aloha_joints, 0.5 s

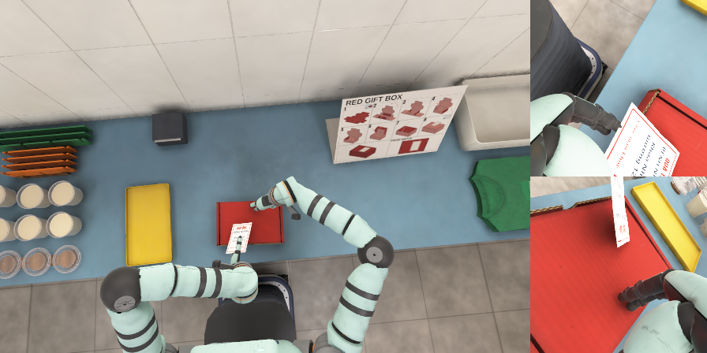R joints 111 54 -98 89 -68 62 107, 540 -82 900, 7 -15 -99, -15 98 -16, 81, tips 13 -10 103, 18 89 104, 4 90 105. L joints 144 38 -103 126 -100 78 77, 396 23 973, 82 -3 -57, 55 -23 80, 81, tips 12 10 103, 18 -80 106, 3 -89 105. Torso joints 167. Base. Camera 405 -71 1990, 21 0 -98, -4 -100 0
[2.516, 0.657, -1.795, 2.207, -1.739, 1.366, 1.351, 1.00, 0.012, 0.010, 0.103, 0.018, -0.080, 0.106, 0.003, -0.089, 0.105, 1.934, 0.937, -1.712, 1.555, -1.194, 1.087, 1.874, 1.00, 0.013, -0.010, 0.103, 0.018, 0.089, 0.104, 0.004, 0.090, 0.105, 0.167, 0.000, 0.000, 0.000]

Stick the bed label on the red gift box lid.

[2.516, 0.656, -1.795, 2.203, -1.738, 1.367, 1.346, 1.00, 0.012, 0.010, 0.103, 0.017, -0.081, 0.105, 0.003, -0.090, 0.105, 1.939, 0.924, -1.732, 1.547, -1.211, 1.097, 1.881, 0.90, 0.013, -0.010, 0.104, 0.018, 0.089, 0.104, 0.004, 0.080, 0.108, 0.166, 0.000, 0.000, 0.000]
